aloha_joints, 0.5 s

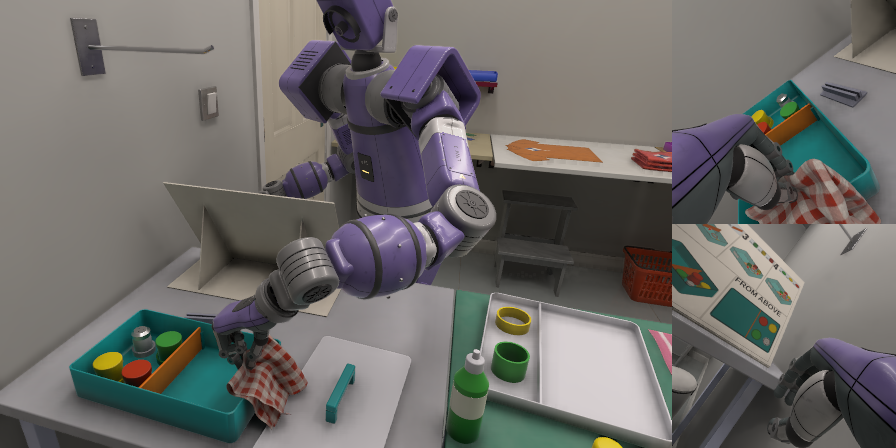R joints -24 12 27 105 -58 41 74, 280 -304 813, 61 22 -76, 72 26 65, 22, tips 15 28 124, 23 66 125, 6 66 125, -10 40 66. L joints 60 49 -37 72 89 -65 -53, 547 298 906, 2 -3 -100, -57 82 -4, 0, tips 15 -38 125, 23 -51 125, 7 -50 127, -10 -43 56. Torso joints 483. Base. Camera 783 827 1388, -56 -72 -40, -79 61 2
[1.055, 0.857, -0.649, 1.261, 1.551, -1.138, -0.925, 0.00, 0.015, -0.038, 0.125, 0.023, -0.051, 0.125, 0.007, -0.050, 0.127, -0.010, -0.043, 0.056, -0.426, 0.215, 0.467, 1.840, -1.019, 0.724, 1.296, 0.23, 0.015, 0.028, 0.124, 0.023, 0.066, 0.125, 0.006, 0.066, 0.125, -0.010, 0.040, 0.066, 0.483, 0.000, 0.000, 0.000]

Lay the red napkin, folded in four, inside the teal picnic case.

[1.080, 0.676, -0.648, 1.091, 1.543, -1.046, -1.023, 0.00, 0.017, -0.059, 0.117, 0.021, -0.043, 0.122, 0.005, -0.039, 0.121, -0.010, -0.042, 0.056, -0.425, 0.215, 0.467, 1.839, -1.018, 0.724, 1.296, 0.23, 0.015, 0.029, 0.124, 0.023, 0.066, 0.125, 0.007, 0.066, 0.125, -0.010, 0.040, 0.067, 0.483, 0.000, 0.000, 0.000]
